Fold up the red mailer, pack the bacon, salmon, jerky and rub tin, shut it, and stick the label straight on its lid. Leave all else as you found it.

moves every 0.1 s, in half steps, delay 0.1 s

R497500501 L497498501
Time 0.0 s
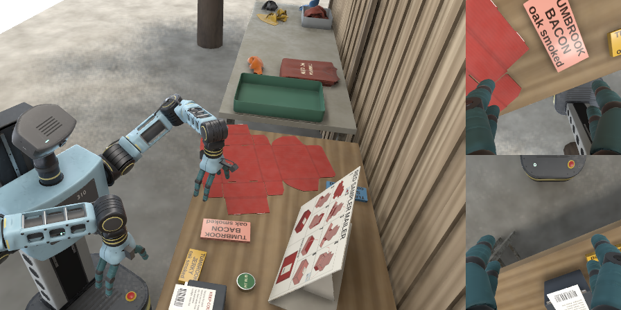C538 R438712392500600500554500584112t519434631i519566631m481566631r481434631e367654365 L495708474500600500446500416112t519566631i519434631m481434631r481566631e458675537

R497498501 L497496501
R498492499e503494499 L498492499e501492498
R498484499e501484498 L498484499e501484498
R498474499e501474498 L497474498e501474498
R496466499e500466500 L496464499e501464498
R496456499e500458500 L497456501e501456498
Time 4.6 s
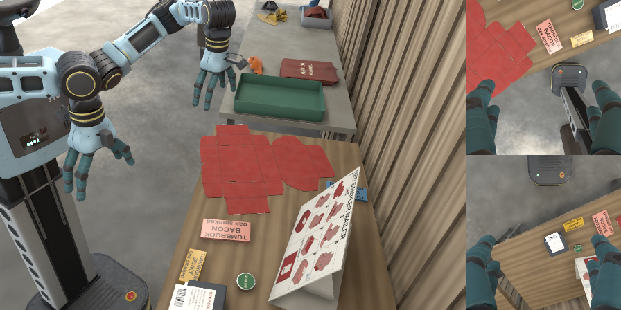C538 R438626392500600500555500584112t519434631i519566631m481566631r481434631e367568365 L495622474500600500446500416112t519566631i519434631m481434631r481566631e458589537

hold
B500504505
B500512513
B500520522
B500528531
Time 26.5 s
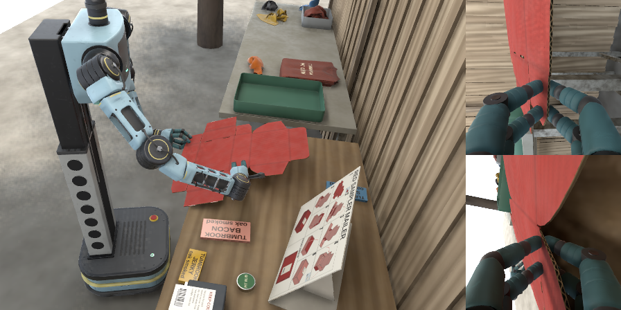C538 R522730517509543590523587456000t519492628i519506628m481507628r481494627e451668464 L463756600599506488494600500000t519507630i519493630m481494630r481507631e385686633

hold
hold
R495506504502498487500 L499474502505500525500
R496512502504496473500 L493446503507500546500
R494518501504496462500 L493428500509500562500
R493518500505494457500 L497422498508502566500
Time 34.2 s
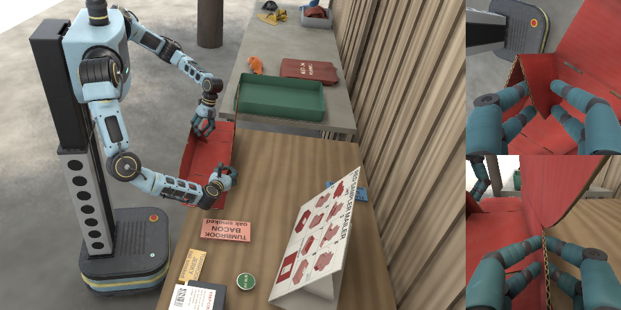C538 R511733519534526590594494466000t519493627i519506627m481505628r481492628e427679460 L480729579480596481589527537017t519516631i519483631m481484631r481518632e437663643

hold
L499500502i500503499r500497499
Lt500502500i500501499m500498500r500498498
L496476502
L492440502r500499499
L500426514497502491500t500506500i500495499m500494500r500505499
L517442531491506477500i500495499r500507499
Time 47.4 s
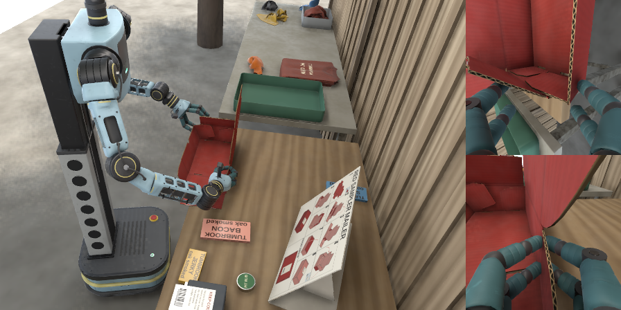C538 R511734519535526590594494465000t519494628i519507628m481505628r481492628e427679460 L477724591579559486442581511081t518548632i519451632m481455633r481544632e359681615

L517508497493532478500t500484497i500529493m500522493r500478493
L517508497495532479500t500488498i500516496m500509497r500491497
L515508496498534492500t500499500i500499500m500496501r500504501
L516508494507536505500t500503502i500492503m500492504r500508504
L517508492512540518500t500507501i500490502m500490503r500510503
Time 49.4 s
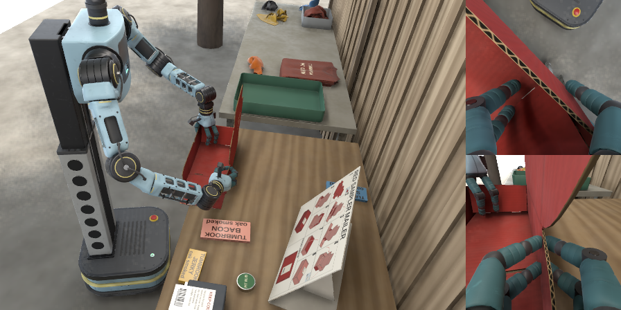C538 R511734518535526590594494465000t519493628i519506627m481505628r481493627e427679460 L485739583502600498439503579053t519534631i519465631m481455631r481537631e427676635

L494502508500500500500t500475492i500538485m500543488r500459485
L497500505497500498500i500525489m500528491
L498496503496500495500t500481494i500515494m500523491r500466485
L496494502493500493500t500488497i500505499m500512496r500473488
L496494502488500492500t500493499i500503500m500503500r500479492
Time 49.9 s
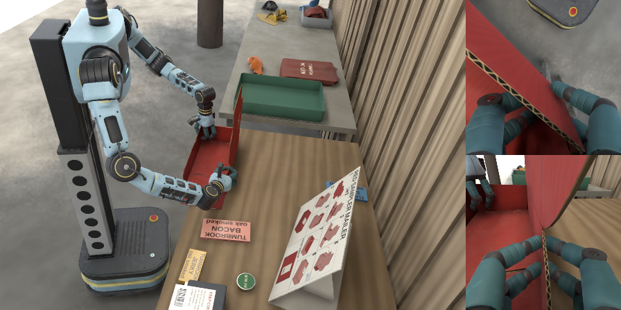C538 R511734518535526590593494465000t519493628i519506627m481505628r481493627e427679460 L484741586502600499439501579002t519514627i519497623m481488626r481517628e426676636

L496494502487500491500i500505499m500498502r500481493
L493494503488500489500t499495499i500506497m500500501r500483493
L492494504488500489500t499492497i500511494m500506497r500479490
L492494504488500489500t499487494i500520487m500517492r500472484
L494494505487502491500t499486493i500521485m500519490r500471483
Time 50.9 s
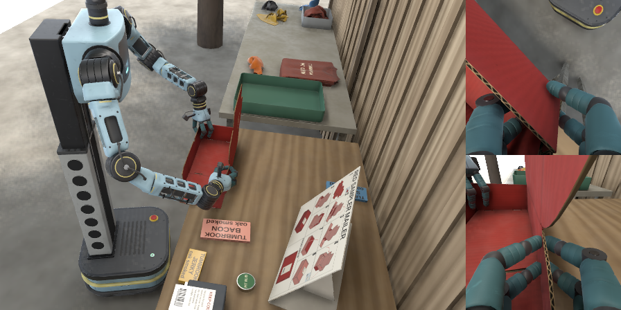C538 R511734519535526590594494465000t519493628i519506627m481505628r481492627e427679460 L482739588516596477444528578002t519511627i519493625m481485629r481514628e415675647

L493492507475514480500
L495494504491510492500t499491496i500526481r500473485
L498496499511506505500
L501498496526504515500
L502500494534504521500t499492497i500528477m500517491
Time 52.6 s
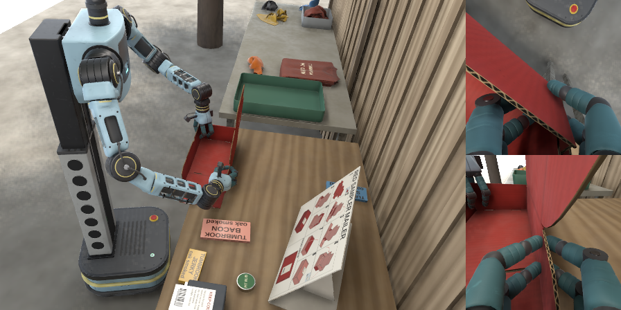C538 R511734519535526590594494465000t519493628i519509628m481507628r481491628e427679460 L482739588504600495447507584001t520512628i519494624m481489627r481515629e423675641

Li501527476m501509497r501472484
Rm500502500
hold
Li501527477m501510497r501472485
R495494482 Li501526477m501510497r501473485
R493488449 Li501527477m501510497r501473485
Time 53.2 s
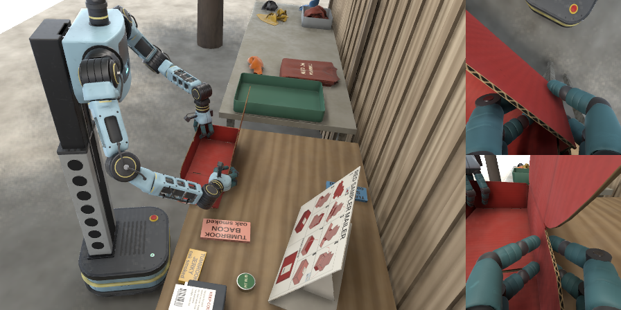C538 R511734519535527590594493465006t519489628i519511628m481509628r481488628e426679460 L482739588504600495447507585001t520512628i519494623m481488627r481514629e423675641

R486478418503498499500 Li501527476m501510496r501473484
R478470402507498500500i500499500e487474455 Li501527476m502510496r501473484
R461456412513496499500r500501499 Li501527476m502510496r501473484
R441438438520494499500 Li501527477m502510496r501473485
R425424482524492500500 Li501526477m502511496r502473485
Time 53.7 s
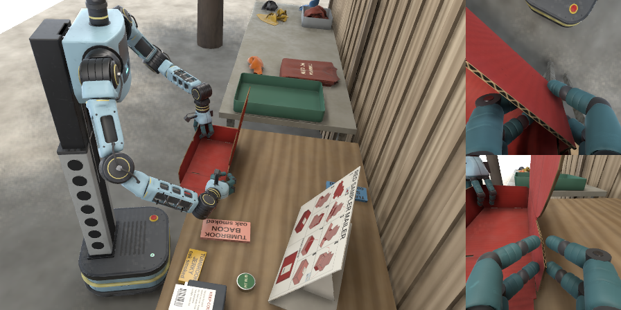C538 R508730505534526590594494466005t519489628i519511628m481509628r481487628e423675452 L482739587504600495447507585001t520512628i519495623m481488627r481514629e423675641

R421418531522492500500t500497501i500502501m500504501r500499501 Li501526477m502511496r502473485
R437428578516490501500t500495502i500505502m500506502r500497503 Li501526477m502511496r502473485
R464444616509490501500t500495502i500506502m500507502r500496503 Li501526477m502511496r502473485
R488460637503492502500t500500502i500500503m500499502r500499503e511512515 Lt498490496i501526477m502511496r502473485
R503470648501494503500i500499501m500498501r500501501e531520526 Li501526477m502511496r502473485
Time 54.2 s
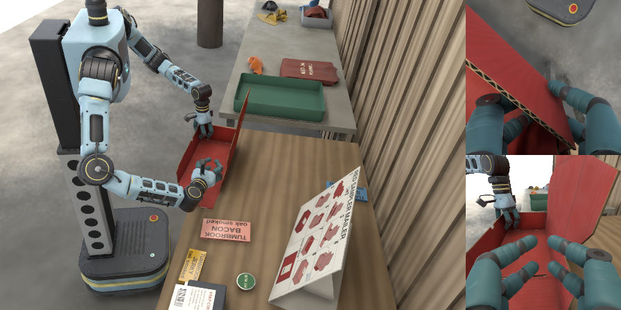C538 R494715508529514595596499470011t519486629i519513629m481513629r481486629e412671446 L482739587505600495448507585001t520512628i519495623m481487628r481514629e423675641

R513480650502496501500t500503501i500497501m500497501r500503501e542530541 Li501526477m502511496r502473485
R521492650t500504500i500496500m500496500r500504500 Li501526477m502511496r502473485
R529500649504500498500t500505500i500496500m500495500r500504500 Li501526477m502511496r502473484
R533504649506502499500t500505500i500495500m500495500r500505500 Li501526477m502511496r502473484
R535504650t500505500i500495500m500495500r500505500 Li501526477m502511496r502474484
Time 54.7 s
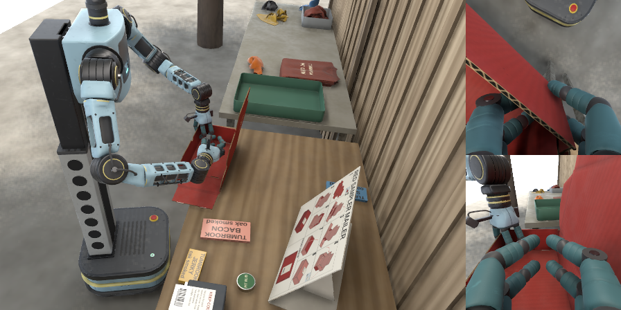C538 R497711541526512596597500474005t519489631i519510631m481510631r481489631e419678455 L482739588505600495448507585001t519512628i519495623m481487628r481514629e423675641

R534504652504502498500t500505500i500496500m500496500r500505500 Li501526477m502511496r502474484
R534504652504504498500i500496500m500497500r500505500 Li501526477m502511496r502474484
R534506652504504498500t500507497i500490496m500490496r500510496e555516618 Li501526477m502511496r502474484
R526504625t500504498i500493497m500493497r500506497e546506599 Li501526477m502511496r502474484
R514502578501502498500t500504498e530500562 Li501526477m502511496r502474484
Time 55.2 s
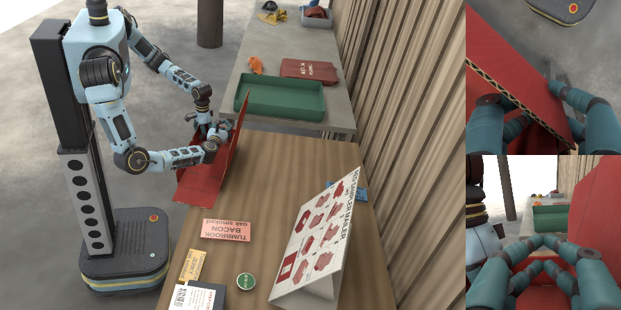C538 R506713573528508596596501472000t519494632i519507632m481506632r481494631e430685478 L482739588505600495448507585001t519512628i519495623m481487628r481514629e423675641

Re512498528 Lt499492497i501523481m503508498r502477487
Rr500505498 Lt499497499i501516490m502500501r502484493
Li501516489m502500500r502484492
Ri500495498m500495498 Lt499495498i501518487m502504499r502482491
R499498502 Lt499492497i501519486m502510497r502480490
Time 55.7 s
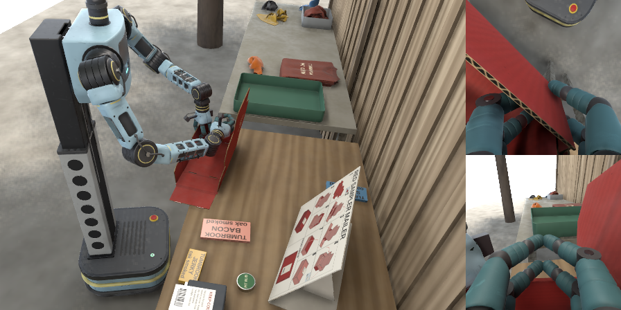C538 R508713582529507596596500471000t519494631i519506631m481506631r481493631e434685486 L482739588504600495448507585002t519513628i519495623m481484629r481513629e423675641

R500502507t500503499 L498498496500496500500t499497499i501512493m502503499r503488495
R498508513500498500500r500505498 L497498493500490500500i501511494m502503499r503488495
R499512516 L498498489500486500500t499501501i500504499m501496501r503496499
R499514516t500503498 L498500489500484500500t499502501i500503499m501496501r503498499
R499516512 Lt499500500i500504498m501499500r503497498
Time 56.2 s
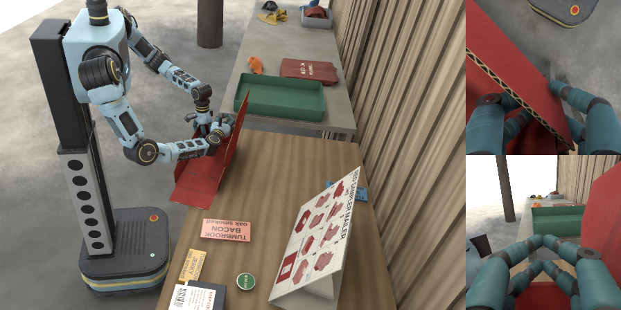C538 R508714584528507596596500472000t519494631i519507631m481506631r481493631e435685488 L482739587504600495444507583003t519514629i519495624m481482629r481513629e423675641

R498520506r500504498 Lt499500500i500501500m501499500r503500500
R498522503i500496498 Li500500501m501499500r503501500
R497524501t500502499m500496498 L498498499i500499501m501499500r502501500
R498524499 Lt500494499i500506499m501506499r502494499
R499524497i500496498 Lt500495499i500504499m501505499r502495499
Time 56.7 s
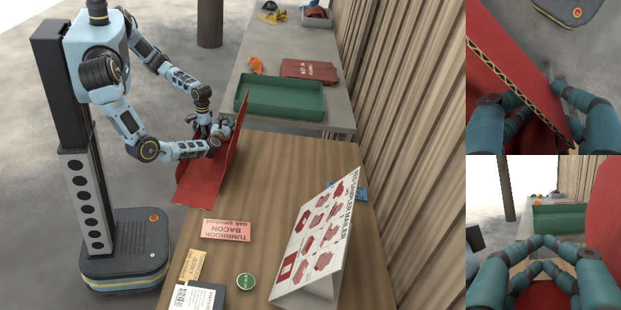C538 R508719586528507596596500472000t519494631i519507631m481505631r481493631e435685492 L482739586505600495440507580006t518516630i519494625m481479630r481515629e423676640

R499524497 Lt500499500i500501500m500502500r501498500
Lt500502500i500499499m500498500r500502500
Lt500505500i500497500m500496500r500504500
R499520497m500497498 Li500497500m500495500
Rr500504498
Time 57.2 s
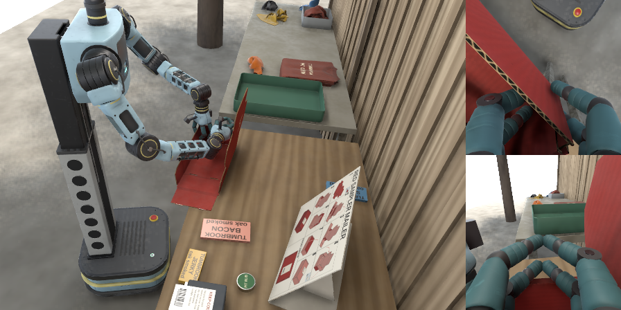C538 R508720586528507596596500472000t519494631i519506631m481505631r481492631e436685494 L481739586505600495440507580008t518517630i519493625m481478630r481516630e423676640

Lm500501500
Lm500503500
R498516496
R498502492
R499486487i500497498 Li500499499
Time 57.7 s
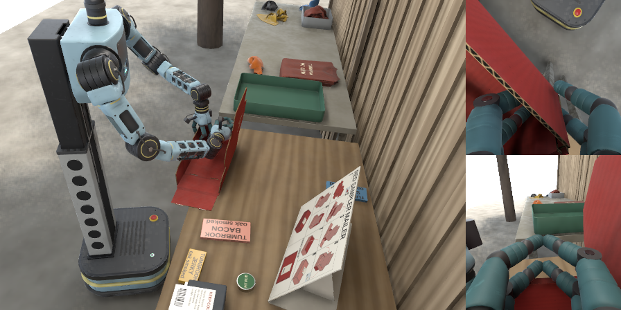C538 R508720586528507596596500472000t519494631i519506631m481505630r481493631e436685494 L481739586505600495440507580013t518520630i519490626m481477630r481518630e423676640

R499470484
R496458485r500503498 Lm500501500
R492464490m500497498
R492478494t500502499 Li500500501
hold
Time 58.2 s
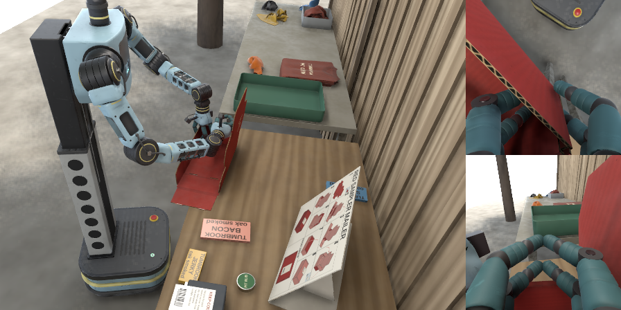C538 R508715584528508596596500472000t519494631i519507631m481506630r481492630e434685488 L482739586505600495440507580014t518520630i519490625m481478630r481518630e423676640

Rm500497499
R500498500r500503499 Li500501500
hold
hold
hold
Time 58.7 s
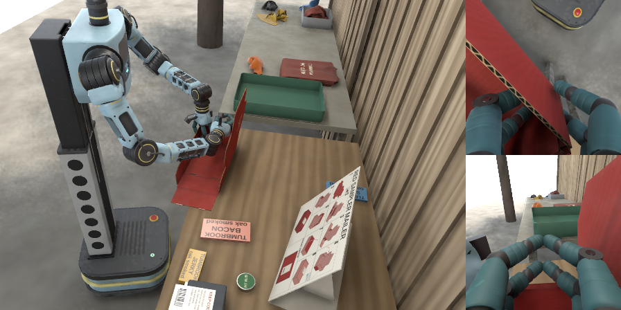C538 R508714584528507596596500472000t519494631i519507630m481506630r481492630e434685487 L482739586505600495440507580014t518520630i519490626m481478630r481518630e423676640

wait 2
R484496453499502502500t500500499i500499499m500499499r500501499 L498454499t500508501i500488503m500493501r500509501
R469494404497502501500t500491501i500507501m500508501r500493501e462498411 L499410497t500498501i500495505m500503501r500498501
R456492366496502502500t500483501i500517501m500518501r500484501e445490382 L501378496500502500500t500497501i500495505r500498501
R450490357496502502500t500482501i500519501m500519501r500482501e439482380 L503376492498506499500t500496500i500499503m500505500r500497500
R450490357496504502500t500488500i500513500r500487500e435474390 L518404478491526499500t501500500i500501501m500505500r500496500
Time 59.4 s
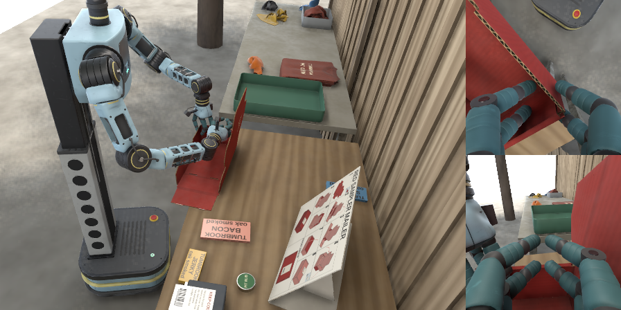C538 R504713572529509595596500471011t519486631i519513631m481512631r481487631e429685476 L482728586505600495440507580020t518520631i519484630m481479631r481520631e424674642

R452492358497504501500r500494500e431466399 L537438464485548497500t500496499i500505498m500507498r500494498
R452492358496502499500t500499500m500502500 L551470447479562495500t500485495i500521491m500521491r500479492
R455492357496502499500 L551492436477568494500t500496500i500500501m500502500r500499500
R455494357494502501500t500501500i500499500r500501500 L549520422478568492500t500495498i500509497m500510497r500491497
R458496357494504501500i500499500m500499500 L544548411478566492500t500505503i500490504m500492504r500508504
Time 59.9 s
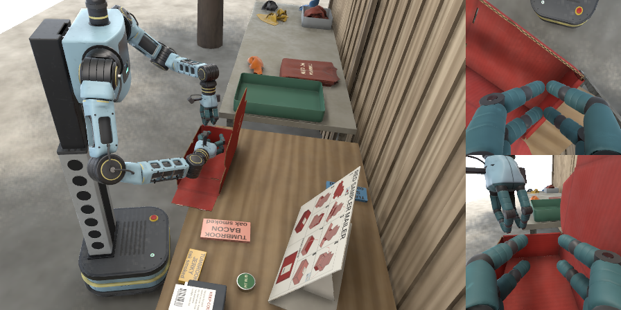C538 R494711541532513594595500468035t519474631i519525631m481525631r481475631e414678453 L489715577503598483469517593000t518510628i519495627m481493627r481507627e432670639

R466504355493504503500 L536574416480556494500
R475512357492504502500t500501500i500499500e462450452 L528590432483544493500
R487524360487504505500e481452458 L516602460489526495500
R499534368481504506500e499458463 L505606482
R524552388470504511500 L499590497
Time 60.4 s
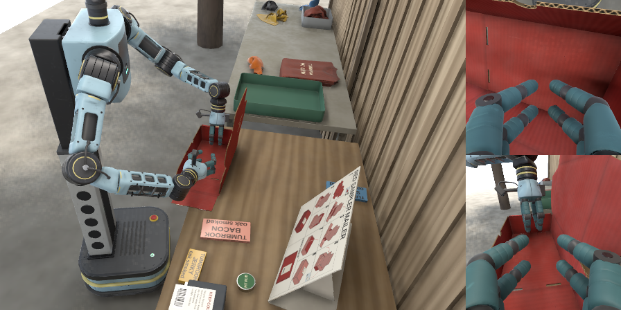C538 R487713510534520592594500465033t519475631i519524631m481525631r481475631e404666441 L497730561497595470507530595013t518515631i519486631m481485631r481514631e439671626

R545566410462502513500 L496568502
R558570448468502512500 L496538502
R559564485 L498518503501500498500
R545548526 L496514502
R533532551497500501500 Lt500503501r500503501
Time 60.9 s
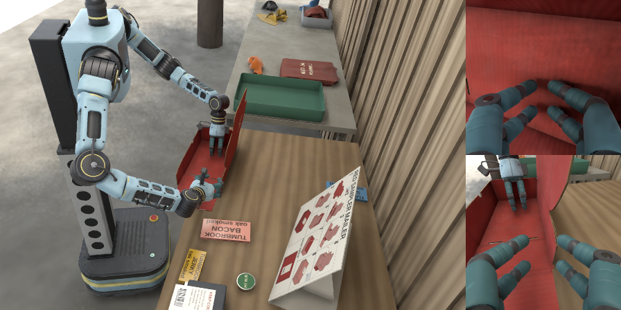C538 R496726493533540586593500464032t519476631i519524631m481525631r481475631e413665439 L497742561498595469509531595011t518513630i519485631m481485631r481513630e438673622

R521522565 Lt500504501
R515516566 Lt500505502r500505502
R509510547 Lt500506502
R505504525 Lt500507503r500506503
Lr500507503
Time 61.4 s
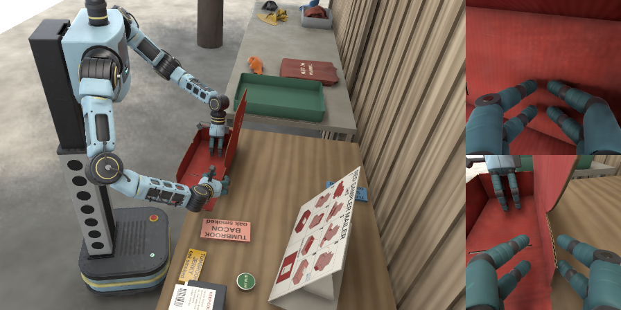C538 R501732505533541585593500464032t519476631i519524631m481525631r481475631e418671446 L497742561498595470509530595011t519512629i519485631m481485631r481512630e438673621

Lt500508503
Lt500508503r500507503
Lr500507503
R489500502491500503500 Lt500508503r500508503
R472502502473500511500 Lt500509503
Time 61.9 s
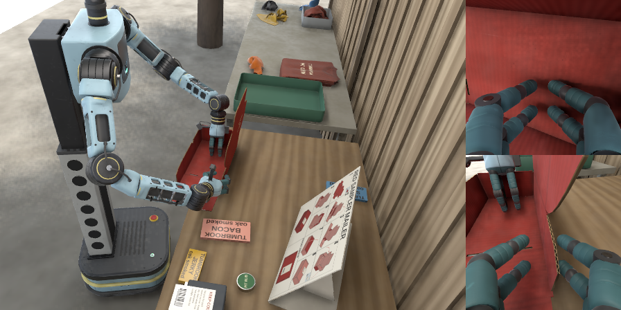C538 R501732506533541585593500464032t519476631i519524631m481525631r481475631e418671446 L497742560498595470509530595012t519513630i519485631m481485631r481513630e438673621

R453504509456502518500 Lr500508503
R443504519445506523500 Lt500509503
R440504531447512524500 Lt500509503r500509503
R444500546453518523500 Lt500509503
R454498560459524521500i500497499e526492501 Lt500510503
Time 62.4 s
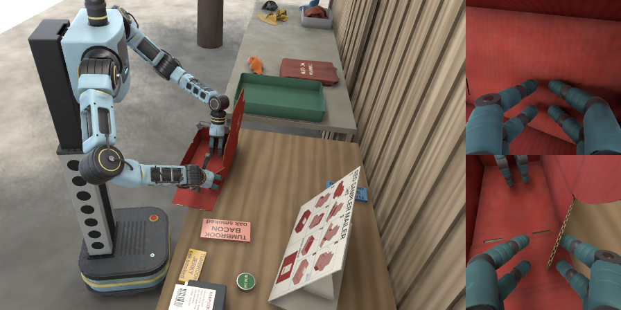C538 R491734509528571565592501460035t519476631i519527632m481525631r481475631e422658436 L497741560498595470509530595013t519514631i519485631m481485631r481514631e438673621

R470496572464532517500i500496499
R490496578471540514500
R508496581480544511500i500496499
R525496580488548506500 Lt500510503r500509502
R538496575495552504500
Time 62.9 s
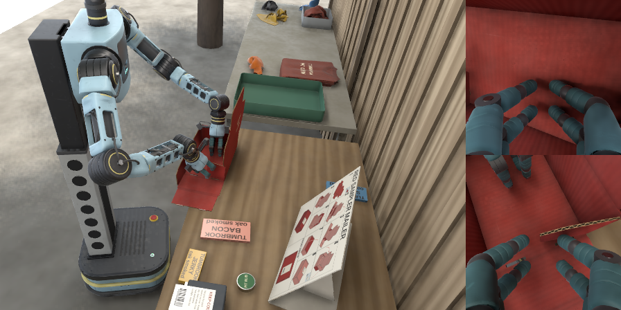C538 R486734524531586541579501438032t519476631i519524631m481525631r481475631e425665441 L497741560498595470509530595013t519514631i519485631m481485631r481514631e438673621

R551498567497556501500
R564498556497556501500 Lr500509503
R559500541500548500500 Lt500511503
R539500524500530500500i500500501
R510488510498504496500t500506500i500496501m500495500r500505500
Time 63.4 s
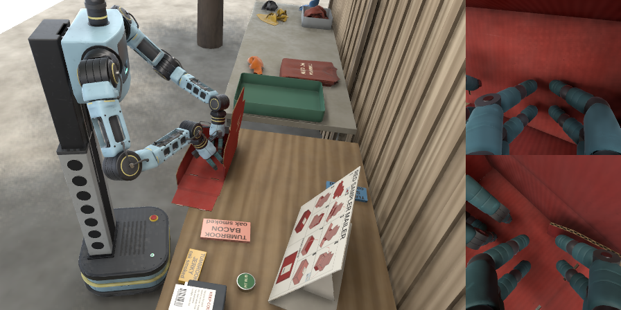C538 R497734535542587527553500415030t519476631i519522630m481524631r481475631e426680461 L497741560498595470509531595013t519514631i519485631m481485631r481515631e438673621

R481464496493474485500e502480465
R462442488487452477500t500506500i500496500m500495500r500505500 Lr500510503
R451430486485440473500t500505500i500496500m500495500r500505500
R450428485484436470500m500495500r500505500
R451434483486434471500t500506498i500493498m500492498r500507498
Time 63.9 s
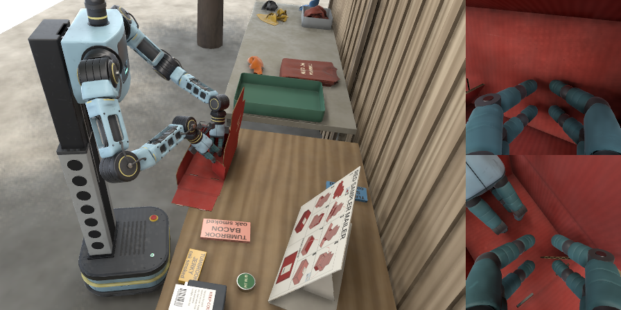C538 R493724535547582531569487429017t519483631i519517631m481518631r481482631e427676455 L497741560498595469509531595013t519515631i519485631m481485631r481515631e438673621

R454448478486434471500t500512495i500483493m500483493r500517493
R458468473483434471500t500499500i500500501m500499500r500501500 Lt500511504
R458484469483434471500t500496502i500505502m500504502 Lt500512504
R461492466484434470500i500508503
R461494466486436471500
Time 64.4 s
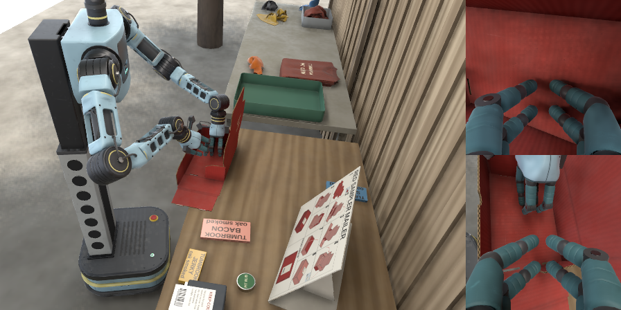C538 R484715530547577543587465466007t519487630i519511630m481511630r481489629e425661439 L497741560498595469509531595014t519515631i519485631m481485631r481515631e438673621

R463494465486436471500t500499500r500498501 Lr500509502
R462494467485436473500 Lt500511503
R465496466483436471500
R465494466484436470500
R465494466484436470500
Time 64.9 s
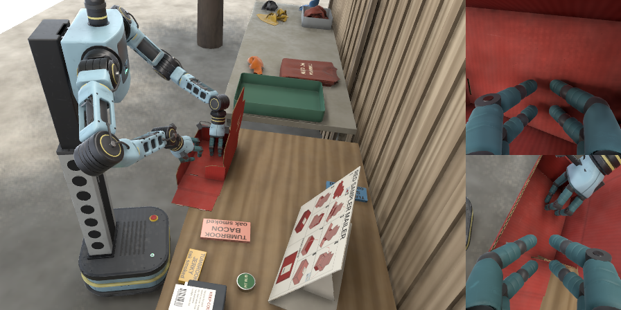C538 R476714523540573556583445513014t519485631i519515631m481515631r481485631e425643429 L497741560498595470509530595014t519515632i519485631m481485631r481516631e439673621

R458496469486436471500 Lt500511502
R447502475486436471500 Lr500508502
R430508481484434470500
R412516490484434470500
R407528497485438473500
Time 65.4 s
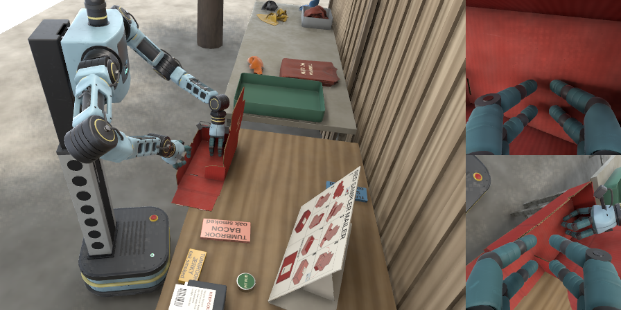C538 R463714516526572564548433556014t519485631i519515631m481515631r481485631e423629426 L497741560498595470509531595014t519515631i519485631m481485631r481516631e438673621

R414544502487446477500
R438566506490460483500
R470594508492476490500
R508598503
R546572490498496499500
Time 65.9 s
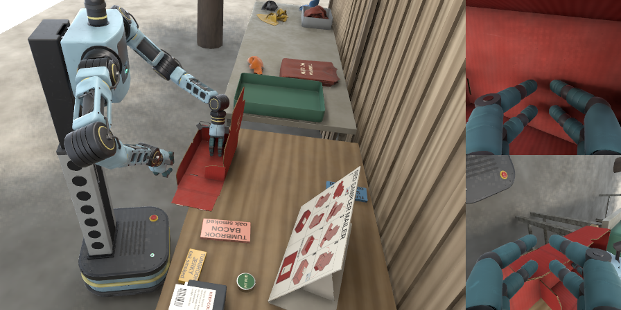C538 R450727516516574565518433572014t519485631i519515631m481515631r481485631e422634426 L497741560498595469509531595014t519515631i519485631m481485631r481516631e438673621

R573536482497500501500e542518517
R592514483494500501500e544504513 Lt500511503r500507502
R596506498492500502500
R592504517491500503500
R588500538492498502500
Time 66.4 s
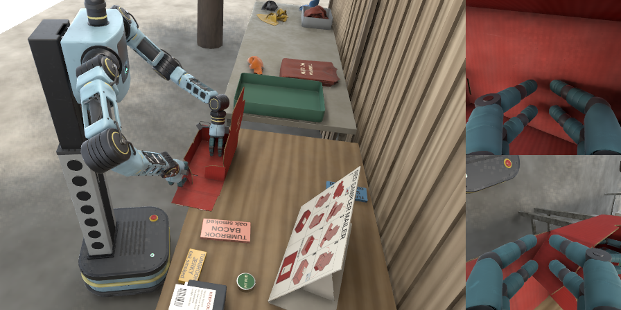C538 R465735514515576563518435574014t519485631i519515631m481515631r481485631e429641430 L497741560498595470509531595014t519515631i519485631m481485631r481516631e438673621

R580498553490494500500
R570498565490488500500m500501500
R553496575489484502500
R529494585490480500500
R499494589490476500500i500503501
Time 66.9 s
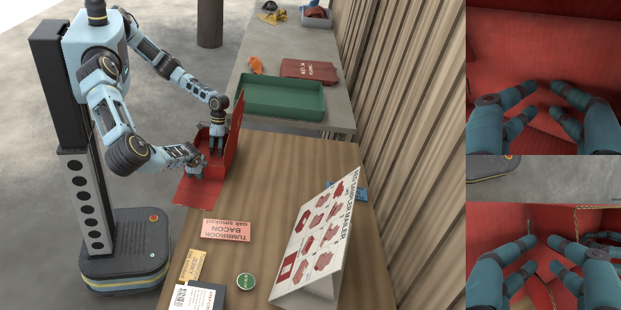C538 R480734526509580559513440579012t519485631i519513630m481515631r481485631e439650438 L497741560498595470509530595014t519515631i519485631m481485631r481516631e438673621

R482494575491478499500
R483496549i500504502 Lr500507502
R490498522497494501500
Ri500503501
hold
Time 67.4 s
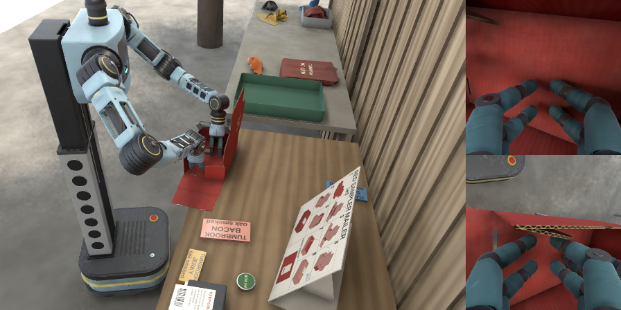C538 R479734538503583556503444583014t519485631i519515631m481515631r481485631e446655445 L497741560498595469509531595014t519515631i519485631m481485631r481515631e438673621

Lt500511504r500506503
Ri500501500
hold
Lt500511503
Ri500500499 Lr500507502
hold
R501502503i500499500
hold
Lr500507501
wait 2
R500450493t500497500i500503500m500503500r500497500 Lt500512503
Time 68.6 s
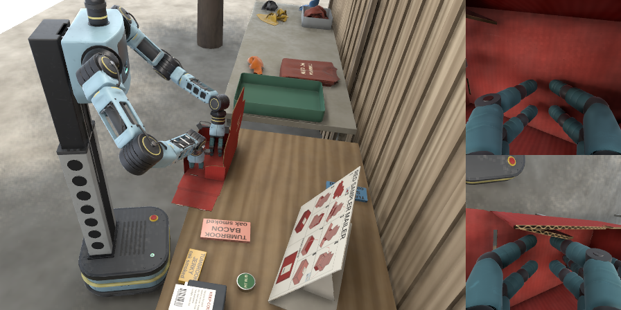C538 R479734538502583556503444583015t519485631i519516631m481515631r481485631e446656446 L497741560498595470509530595013t519514631i519485631m481485631r481515631e438673621

R499404480t500494500i500506500m500506500r500494500
R493388457507496500500t500488500i500515499m500512500r500487500
R482408432514490500500i500514499m500511500r500489500
R467442400525484503500t500493500i500508500 Lt500513502
R457472376532480503500i500502500 Lr500506502
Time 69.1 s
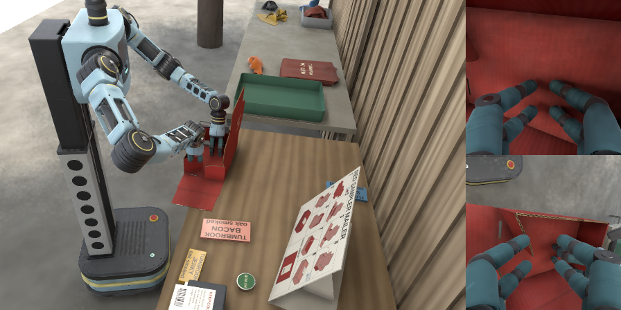C538 R477718531501581558502442581036t519474631i519527631m481525631r481475631e442646437 L497741560498595470509531595013t519514631i519485631m481485631r481515631e438673621

R451498367537480503500t500499500
R448516367539482503500i500499500 Lt500512503
R442538375542488502500
R437556384542492502500
R434568391542496502500 Lr500505502
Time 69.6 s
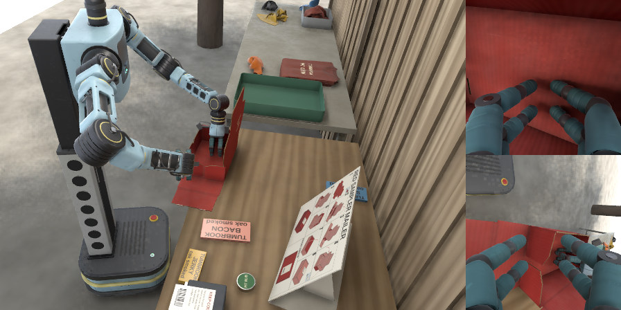C538 R466717505490564576494423563041t519472631i519529631m481528631r481472631e427632427 L497741560498595469509531595014t519516631i519485631m481485631r481516631e438673621

R435570400539496503500
R438572406538498504500e490574518
R437574411537502503500e476600527 Lr500504503
R447578429530518502500e450610534 Lt500511504
R462580460519540501500e425604536
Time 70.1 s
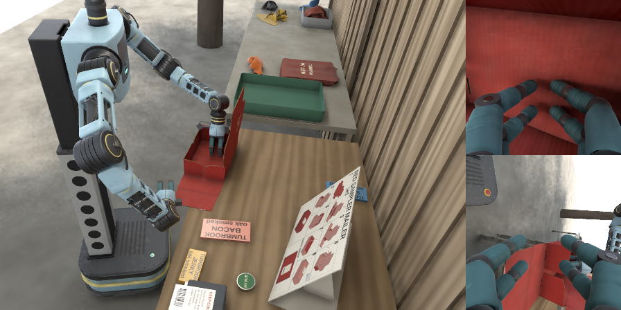C538 R454730485487540591495408540041t519472631i519529631m481528631r481472631e424643429 L497741560498595470509531595014t519516631i519485631m481485631r481516631e438673621

R478584482509558501500e407592540
R488584492503570499500e399584547
R492586494500574500500e403580560
R493586495500574500500e413578574
R499578509502562501500e437572578 Lr500504501
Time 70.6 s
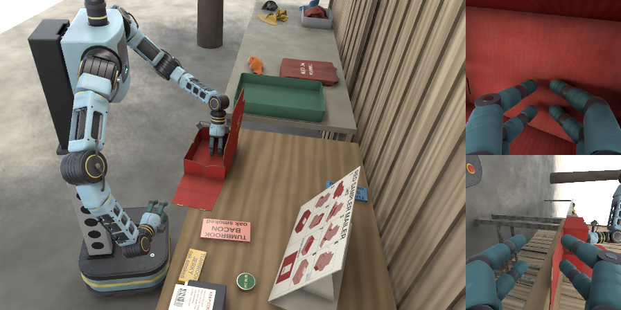C538 R448749477523528593506404527041t519472631i519528631m481528631r481472631e407664439 L497741560498595470509530595014t519515632i519485631m481485631r481515632e438673621

R512562528502542501500e464558570
R525542544499524502500e481542552
R533524554e487526537 Lt500511502
R532508559e483514525
R531498560e480510518
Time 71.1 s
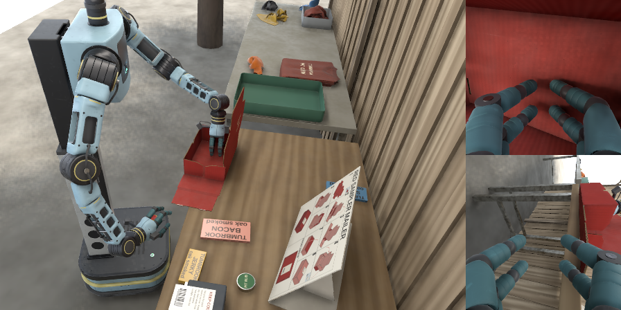C538 R451761482549527583514404523041t519472631i519528631m481528631r481472631e398676452 L497741560498595470509530595014t519515631i519485631m481485631r481515632e438672621

R525494549e482506512
hold
hold
Lr500504501
hold
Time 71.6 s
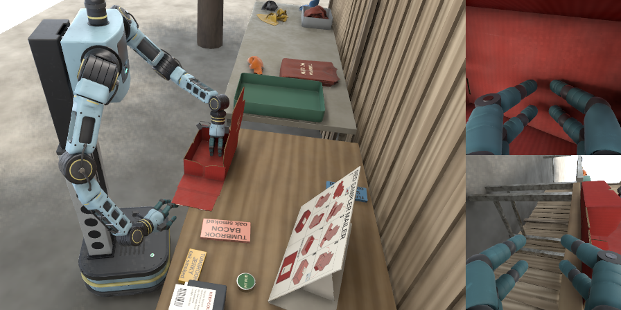C538 R456761490550528582515404524041t519472631i519528631m481528631r481472631e396677455 L497741560498595470509530595014t519515631i519485631m481485631r481515631e438673621

hold
R502462501503498499500e469482488
R502424501504496498500t500499500i500501500m500501500r500499500e443466480
R503396507504490498500e432454472
R505390513501484498500t500497500i500503500m500504500r500497500e447448464 Lt500511504
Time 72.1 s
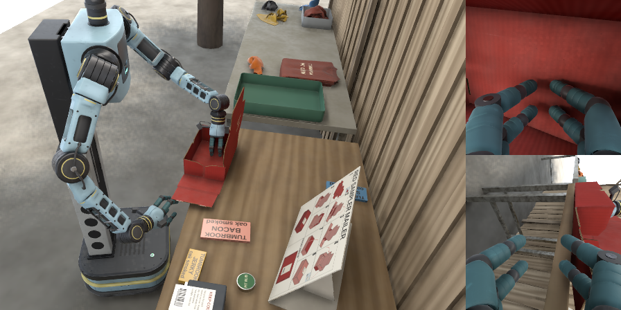C538 R456753491549527583514404523041t519471631i519529631m481528631r481472631e391675453 L497741560498595470509530595014t519515631i519485631m481485631r481515631e438673621

R513394523498472499500t500497500r500497500
R521398534497462501500t500495500i500505500m500507500r500495500
R529406542493452503500m500507500
R538416548491450503500t500495500i500505500m500509500r500495500
R556430553486462503500m500509500e580466451
